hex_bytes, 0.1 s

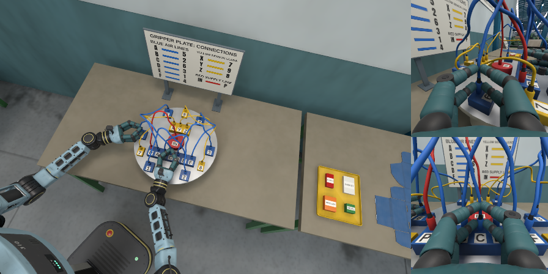R -91 998 373, 23 -3 97, 97 -2 -23, 0, tips 18 -4 130, 19 7 131, -19 13 131, -19 -10 130. L -245 1006 489, 96 -4 29, 29 2 -96, 0, tips 18 7 132, 19 -10 131, -19 -12 131, -19 10 131. Base. Camera 1939, 6 91 41, 100 -7 0

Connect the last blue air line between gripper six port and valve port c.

800800800800800800FFF800800800800800800800800800800800800800800800800800800FFF800800800800800800800800800800800800800800800
